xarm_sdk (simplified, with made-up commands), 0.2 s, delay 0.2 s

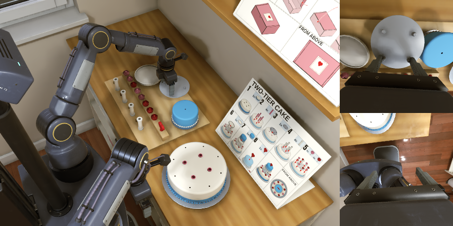R 200 -199 333, 0 0 -100, 0 -100 0, 110. L 566 325 106, 1 0 -100, -6 -100 0, 79. Base. Camera 95 -614 1238, 28 55 -78, 88 -47 -1
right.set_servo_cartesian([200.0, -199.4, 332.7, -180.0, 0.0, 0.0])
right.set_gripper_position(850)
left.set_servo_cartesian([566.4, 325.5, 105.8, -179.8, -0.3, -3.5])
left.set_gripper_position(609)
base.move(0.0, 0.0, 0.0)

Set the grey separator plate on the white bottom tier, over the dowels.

right.set_servo_cartesian([200.4, -199.4, 332.6, -180.0, -0.1, 0.0])
left.set_servo_cartesian([544.4, 251.6, 138.1, -179.9, -0.2, -3.5])
left.set_gripper_position(534)
